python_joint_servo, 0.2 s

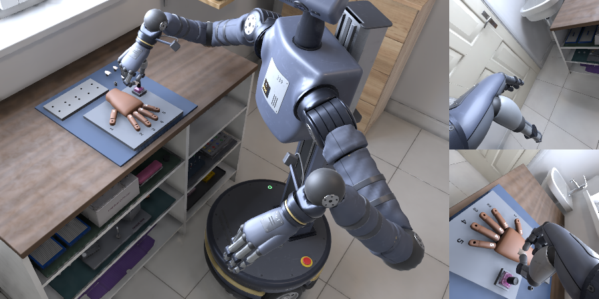R joints 20 54 -4 123 63 -85 -6, 475 -305 104, 7 -12 -99, 80 60 -1, 2, tips 18 34 107, 19 56 108, 6 44 64, -10 42 58, -22 41 53. L joints -27 67 67 127 83 -97 15, 350 458 232, 0 0 -100, -100 0 0, 96, tips 15 12 123, 21 -106 124, 4 -106 125, -13 -107 122, -28 -104 102. Torso joints 579. Base. Camera 622 866 1032, -27 -63 -73, -95 31 8
right.servo_j([0.341, 0.938, -0.077, 2.142, 1.097, -1.491, -0.113])
right.gripper.move(0.002)
right.move_thumb(0.018, 0.034, 0.107)
right.move_index(0.019, 0.056, 0.108)
right.move_middle(0.006, 0.044, 0.064)
right.move_ring(-0.010, 0.042, 0.058)
right.move_little(-0.022, 0.041, 0.053)
left.servo_j([-0.468, 1.171, 1.173, 2.214, 1.449, -1.696, 0.270])
left.gripper.move(0.096)
left.move_thumb(0.015, 0.012, 0.123)
left.move_index(0.021, -0.106, 0.124)
left.move_middle(0.004, -0.106, 0.125)
left.move_ring(-0.013, -0.107, 0.122)
left.move_little(-0.028, -0.104, 0.102)
torso.move(0.579)
base.move(0.000, 0.000, 0.000)

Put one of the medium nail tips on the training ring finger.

right.servo_j([0.392, 0.891, -0.169, 2.244, 1.059, -1.549, -0.004])
right.gripper.move(0.000)
right.move_thumb(0.018, 0.037, 0.105)
right.move_index(0.019, 0.052, 0.106)
right.move_ring(-0.010, 0.041, 0.058)
right.move_little(-0.021, 0.041, 0.053)
